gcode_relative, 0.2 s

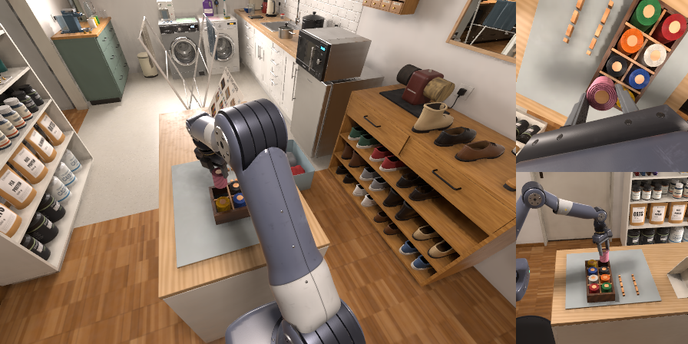R 619 100 174, 12 -13 -98, -70 -71 1, 50. Base. Camera 20 131 748, 68 -21 -70, -29 -96 0

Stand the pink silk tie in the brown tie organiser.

G91 G1 X-5.0 Y7.5 Z-7.9 A-0.1 B-0.1 C-0.2 S43.6
